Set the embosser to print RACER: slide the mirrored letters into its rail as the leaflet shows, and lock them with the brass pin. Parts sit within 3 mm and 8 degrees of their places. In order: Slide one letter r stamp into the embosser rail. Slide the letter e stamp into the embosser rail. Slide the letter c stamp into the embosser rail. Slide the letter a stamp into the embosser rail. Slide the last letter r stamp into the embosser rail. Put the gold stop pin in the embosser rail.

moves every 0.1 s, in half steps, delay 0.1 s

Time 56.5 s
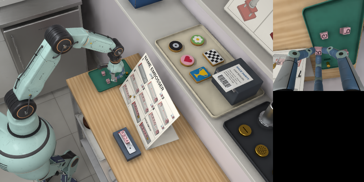C554 R489872541500600500525500597018t500481646i516509646m488507645e430759501

hold
hold
R499494487500504500500
R499488467500510500500
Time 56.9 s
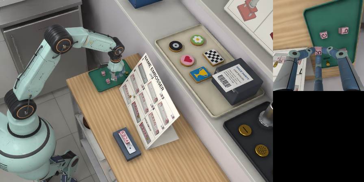C554 R489870540499600500525500597018t500481646i516509646m488507645e429759501

R497482438500518500500
R497482415500526500500
R499482394499532499500
R500484381499536499500
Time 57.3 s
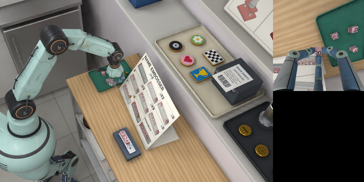C554 R489867526500600500540500592018t500481646i516509646m488507645e426754495

R505486377500538500500
R507490377499538501500
R513492377499538501500
R519492377499538501500
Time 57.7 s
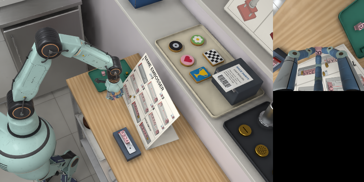C554 R490864499500600501564499577018t500481646i516509646m488507645e423748484

R523496378497536500500
R529498378497536500500
R533500380497538500500
R539502380497538500500
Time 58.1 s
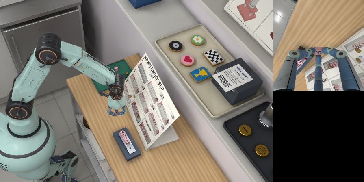C554 R495863472500600501583500556018t500481646i516509646m488507645e425747475

R543506384497538500500
R548508384499538499500
R554512387500536500500
R555514391500536500500t500503499i499497499
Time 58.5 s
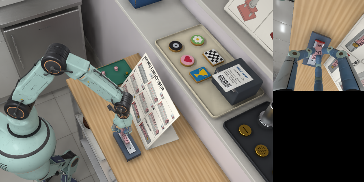C554 R504864447500600501595500531018t500481646i516509646m488507645e433751465

R555518403497534500500
R551518418497530500500
R538518442499522499500
R524516465499514499500
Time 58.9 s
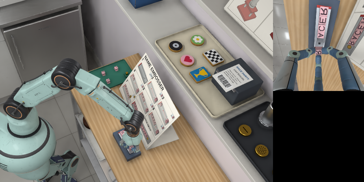C554 R515868427499600501600501507018t500482646i516509647m488507645e445760454

R513510484
R504504496499502499500
hold
hold
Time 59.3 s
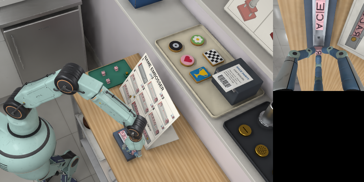C554 R518870424499600500600500502018t500482646i516509647m488507645e448763451

R499504501499506499500
R499510501499512499500
R499510501
R500510503
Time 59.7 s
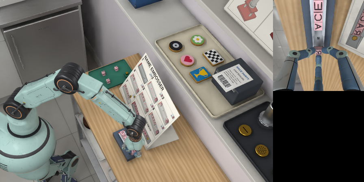C554 R517871424500600499600500498018t500482646i516509647m488507645e447763451

R496506507
R491502514
R490500518
R489500520t500501500
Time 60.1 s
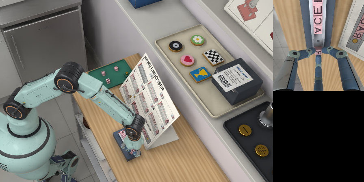C554 R516872426500600499600500497018t500482646i516509647m488507645e447763452

R491500514i499499500
R496500507t500499500i501501500m499501500
Rt500497500i503502500m497502500
Rt500495499i505503499m495503500
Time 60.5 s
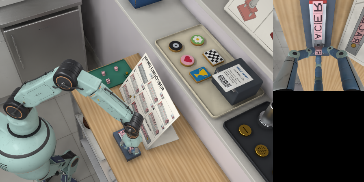C554 R515872428500600499600500497020t500481647i517510647m488507645e446762454

R500500500t500496500i504502500
Rm495503501
R499500501m495503501
R496504507500498500500t500499500
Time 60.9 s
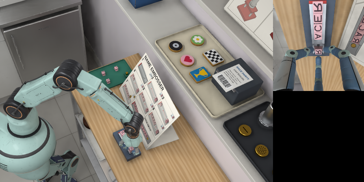C554 R515872428500600499600500497030t500476646i521512647m482510646e446762454

R493506513500496500500
R491504514
R491502514
R490502518
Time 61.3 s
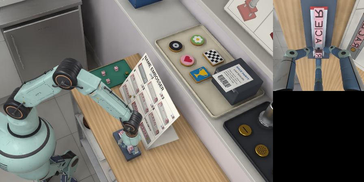C554 R513873431500600499600500499033t500476646i521512647m479512646e445761455

R487500524
R486500523
R489500517
R494500511
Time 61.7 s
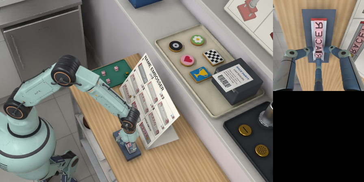C554 R510873435500600499600500499033t500476646i521512647m479512646e444759457

R497500506
hold
R500500500
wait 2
R499500501
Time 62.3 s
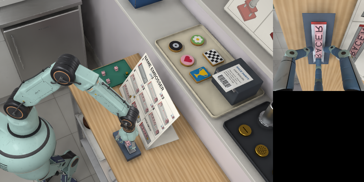C554 R510873437500600499600500499033t500476646i521512647m479512646e443758458

R497500506
hold
hold
hold
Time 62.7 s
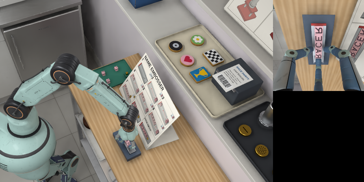C554 R510873437500600499600500499033t500476646i521512647m479512646e443758458

R501490496t500501500i498499500m501499500
R501478496500498500500t500502499i496498498m503498499
R493470507
R482468524501496501500t500502499i497498499
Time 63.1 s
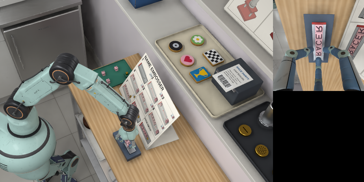C554 R510870437500600499600500500029t500477646i519511646m480511646e442757458

R464474552501492501500t500500501i500500501m501500500
R452486579500490500500t500501500i499500500m501499500
R443494604500488500500m502499500
R446496619500486500500i499500500m500500501
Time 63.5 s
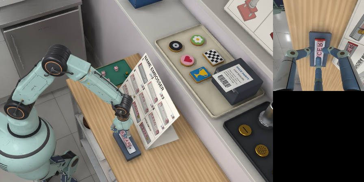C554 R501865450500600500600500505026t500478646i517510646m482510646e434751464

R452498627501484501500t500501500i498499500m501499500
R460500630501484501500
R467502631501486501500t500499501i500500501
R471504633501486501500t500501500i499499500m503499499
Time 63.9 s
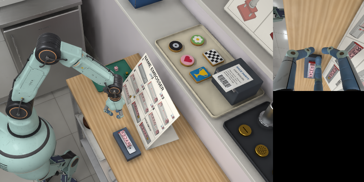C554 R491865478501600499599500517024t500479646i516509645m483510646e425747475

R478504634501484501500t500501500m501500500
R484504634503484500500t500501500i502501500m499501501
R490506634503486500500t500500501i503501501
R495508637501486501500m498501501
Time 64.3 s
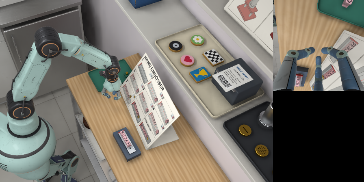C554 R487866503500600499596500527023t500479646i516509646m484510646e422748485

R502510639501484501500
R514510639503484500500
R529510632503486500500
R545514625503486500500
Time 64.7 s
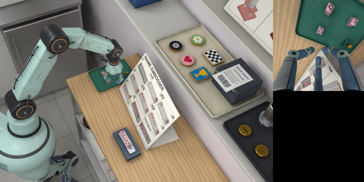C554 R488867533500600499593500537026t500479647i518510647m482510646e426755497

R565518599503486500500
R578520567501488499500
R571516531501490499500
R551514509
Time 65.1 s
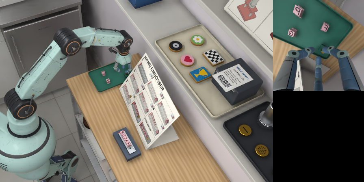C554 R502871555500600499588500547026t500479647i518510647m482510647e437770508

R527508499501498499500
hold
hold
hold
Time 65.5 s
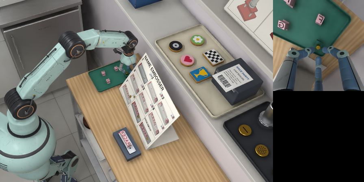C554 R507872555500600500587500549026t500479647i518510647m482510647e441775509

R501510499
R503520497
R503524500
R501520501
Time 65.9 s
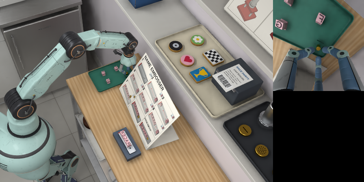C554 R507875555500600500587500549026t500479647i518510647m482510647e442776509

R500514500
R500510500
hold
R500502500
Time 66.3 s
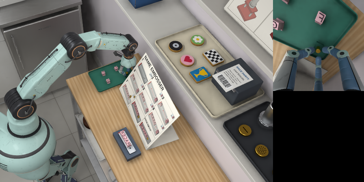C554 R507878555500600500587500549026t500479647i518510647m482510647e442778510

Rt500506500i495498500m504498500
hold
Rt500506500i495498500m504497500
Rt500506500i495497500m504497500
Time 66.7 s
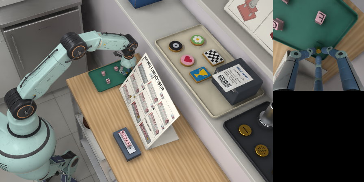C554 R507878555500600500587500549018t500484647i515509647m485509647e442778510

Rt500501500i499499500m504497500
Rt500500499m505498500
Rt500504498i496497498m502499499
Rt500507498i494496497m503499498
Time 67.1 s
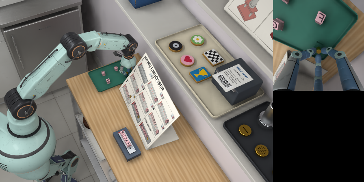C554 R507878555500600500587500549014t500485647i514509648m489506647e442778510

Rm502499498
Rt500505498i495495497
R499500501
hold
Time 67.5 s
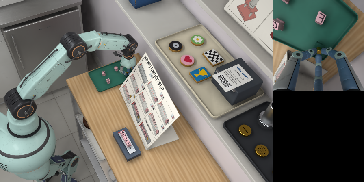C554 R507878555500600500587500549010t500487647i513509647m491505645e442778510

R499500501
hold
R499498501
R499496501
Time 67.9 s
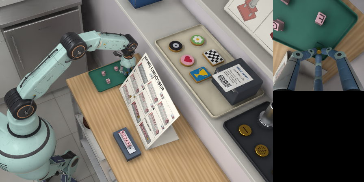C554 R507878555500600500587500549010t500487647i512509647m491505645e442778510

R500492500
R500484500
R500478500
R500474500
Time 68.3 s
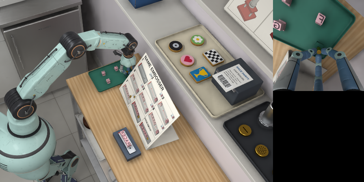C554 R507876555500600500587500549010t500487647i512509647m491505645e442777510

R500474500
R500478500
R500484500
R500490500
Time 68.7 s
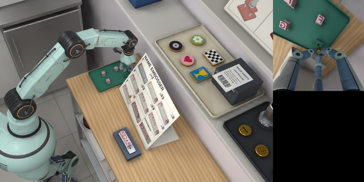C554 R507871555501600500587500549010t500487647i512509647m491505645e441775509

hold
R500500500
Ri496493497
R500498500
R496484501
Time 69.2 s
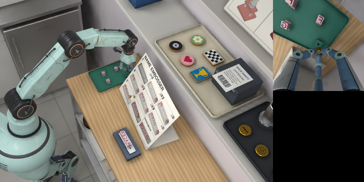C554 R507870555500600500587500549010t500487647i512509647m491505645e440774509

R489466503501504501500
R473442496501508501500
R462422479500510500500
R466424438500510500500
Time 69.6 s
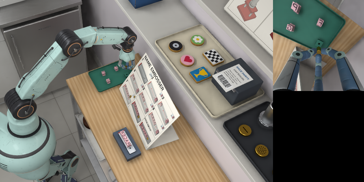C554 R504863555500600500589500546010t500487647i513509647m491505645e437770507

R481438398499512501500
R496454377499514501500
R506466367499514501500
R512478364499514501500
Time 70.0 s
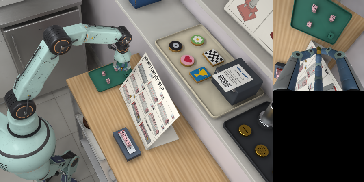C554 R499849536501600501593499538010t500487647i513509647m492505645e428755496

R516486363499514501500
R519492366499514501500
R520496364497514500500
R520502364497514500500
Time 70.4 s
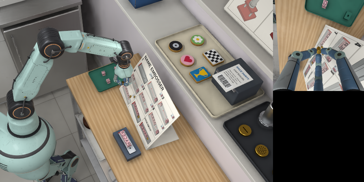C554 R502845507500600501596500528010t500487647i513509647m492505645e425749484

R522506366499512501500
R524512366499512501500
R523518364497514500500
R522524369499514499500
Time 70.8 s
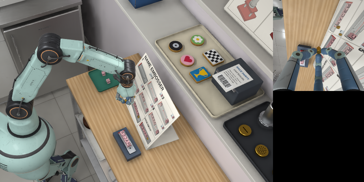C554 R506846478499600501598500519010t500487647i513509647m492505645e427748475

R520532370499514499500
R522542371497514500500
R520550378497512500500
R519558394497512500500
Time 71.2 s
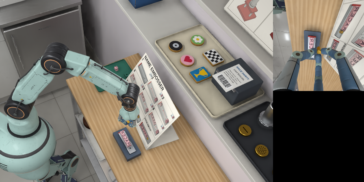C554 R511853450500600501600500508010t500487647i513509647m492505645e434751465

R516562414499512499500
R510554445499508499500
R504542470499504499500
R501522490
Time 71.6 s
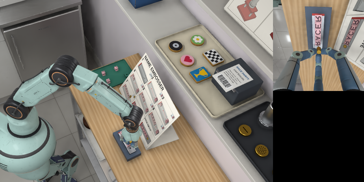C554 R514865431500600501600500500010t500487647i513509647m492505645e443758455

hold
hold
R500506500
R501512499
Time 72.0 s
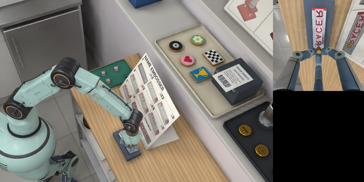C554 R514868430500600500600500500010t500487647i513509647m492505645e444759455

R500514500
R500510503
R499508501
R500506500
